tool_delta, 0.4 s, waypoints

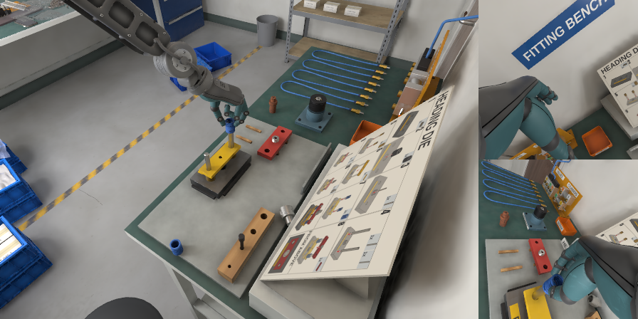R -41 483 583, 1 100 0, 98 -1 19, 17, tips 15 31 125, 24 63 125, 6 64 126, -10 43 55. L 320 161 683, 0 100 0, -83 0 56, 96, tips 15 12 123, 21 -106 124, 4 -106 125, -13 -107 122. Camera 658, -2 74 67, 100 3 0

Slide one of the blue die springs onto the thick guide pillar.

R501500509500500500486t500518495i499493498m500489495r500499501 L500500500
